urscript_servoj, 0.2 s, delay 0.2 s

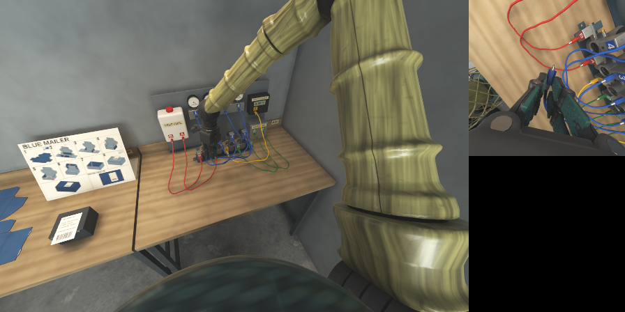R joints 134 14 27 107 -46 -37 3, 724 -85 216, 6 6 -100, 70 -71 0, 13. Torso joints 757. Base. Head -17 44. Camera 129 -25 760, 69 -21 -69, -29 -96 0
servoj([2.3390, 0.2454, 0.4713, 1.8757, -0.7959, -0.6510, 0.0516])
rq_move(226)
set_torso([0.757])
set_base([0.000, 0.000, 0.0000])
set_head([-0.2952, 0.7667])

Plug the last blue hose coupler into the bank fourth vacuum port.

servoj([2.2969, 0.0129, 0.3734, 1.7307, -0.6058, -0.5431, 0.5828])
rq_move(255)
set_base([0.000, 0.000, -0.0002])
set_head([-0.2937, 0.7666])
